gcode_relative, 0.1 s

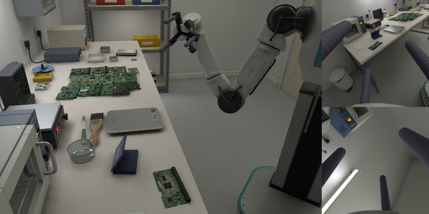R 362 -576 323, 99 15 -7, -16 97 -20, 116. L 635 99 275, 10 -99 -7, -99 -10 3, 116. Camera 1182 -60 552, -73 -49 -48, -57 82 1

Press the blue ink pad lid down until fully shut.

T1 G91 G1 X-0.4 Y-0.3 Z0.1 A0.0 B0.0 C0.0 S80.0
T2 G91 G1 X-0.3 Y-0.3 Z0.1
